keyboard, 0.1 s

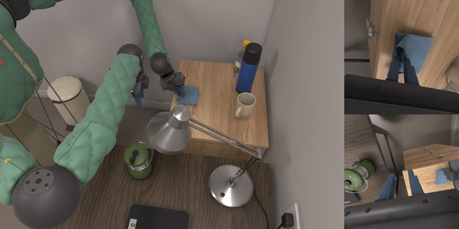R -160 763 649, 0 100 -1, 16 1 99, 30. L 2 950 830, 42 91 -5, 90 -42 -11, 12. Camera 1736, -4 80 60, 100 5 0

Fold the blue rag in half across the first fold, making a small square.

L> r1 s1 z12
